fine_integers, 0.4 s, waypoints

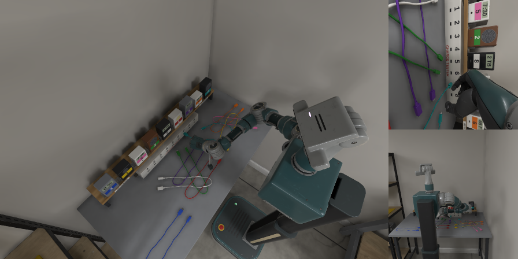R 518 -82 82, 37 -58 -73, 85 52 2, 19, tips 15 24 124, 15 71 125, 7 44 74, -10 40 66, -22 39 60. Base. Camera 175 398 1119, 33 -44 -83, -79 -61 0
51844,-8222,8178,11968,21182,-4516,1850,1517,2364,12383,1500,7067,12538,658,4362,7392,-1019,4016,6623,-2176,3950,5966,0,0,0

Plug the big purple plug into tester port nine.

53756,-9561,5750,16991,18205,-6711,1819,1584,2388,12376,1491,7005,12506,650,4326,7374,-1027,4034,6553,-2130,3956,5934,22,-23,0
